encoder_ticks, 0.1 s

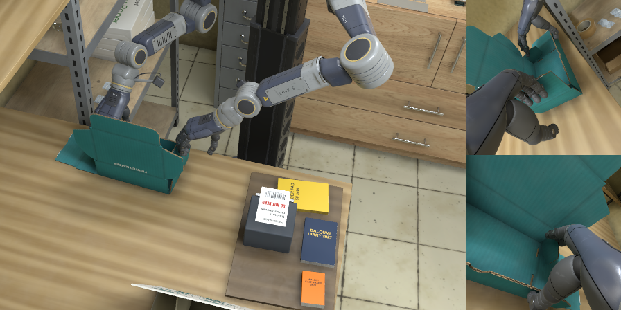R joints -12 -6 21 98 14 -50 -15, 460 -230 912, 12 4 -99, 99 4 12, 96, tips 11 -1 121, 22 113 121, -4 122 122, -14 115 119, -31 112 97. L joints 27 84 -128 94 68 -14 8, 427 10 969, 7 -1 -100, -29 96 -3, 46, tips 15 -16 125, 21 -77 125, 4 -77 126, -13 -79 122, -28 -80 109. Torso joints 748. Base. Camera 1413 524 2174, -62 -26 -74, -45 89 6
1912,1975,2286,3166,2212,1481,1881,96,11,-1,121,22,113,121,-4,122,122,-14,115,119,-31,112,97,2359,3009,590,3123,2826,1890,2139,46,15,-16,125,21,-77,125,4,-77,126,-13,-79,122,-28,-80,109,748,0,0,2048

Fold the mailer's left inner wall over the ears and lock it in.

1913,1985,2288,3155,2211,1460,1879,89,11,0,121,22,114,121,-4,110,126,-13,116,118,-31,111,97,2309,3001,591,3073,2982,1916,1987,47,15,-16,125,21,-78,125,4,-78,126,-13,-78,122,-28,-81,109,748,0,0,2048
